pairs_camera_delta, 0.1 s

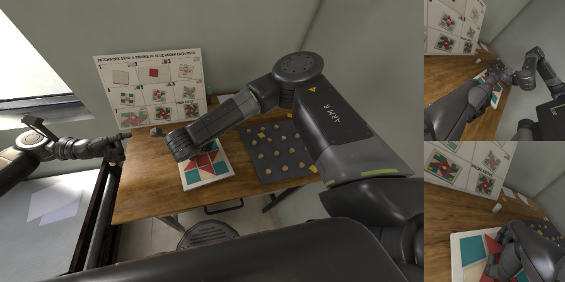R -57 44 572, -6 59 80, 40 -72 56, 17, tips 17 24 107, 17 69 108, 6 44 65, -10 42 58, -22 41 53. L -252 58 405, 80 56 -22, -54 52 -66, 0, tips 54 -100 78, 23 -47 56, 6 -37 54, -12 -35 50, -28 -38 61. Base. Head -10 52. Camera 1475, 0 -61 -79

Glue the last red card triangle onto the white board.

R: position x=+0 y=+3 z=+4 rotation rx=+0.0 ry=+0.0 rz=+0.1 grip=-15 thumb thumb_x=+0 thumb_y=+4 thumb_z=-2 index index_x=+1 index_y=-4 index_z=-2 middle middle_x=+0 middle_y=+0 middle_z=+0 ring ring_x=+0 ring_y=-1 ring_z=+1 little little_x=+0 little_y=+0 little_z=+0 | L: position x=+0 y=+0 z=+0 thumb thumb_x=+0 thumb_y=+0 thumb_z=+0 index index_x=+0 index_y=-2 index_z=-1 middle middle_x=+0 middle_y=-4 middle_z=+0 ring ring_x=+0 ring_y=-2 ring_z=-2 little little_x=-1 little_y=-2 little_z=-2 | base forward=+0 left=+0 turn_left=+0.0 | head pan=+0.1 tilt=-0.1
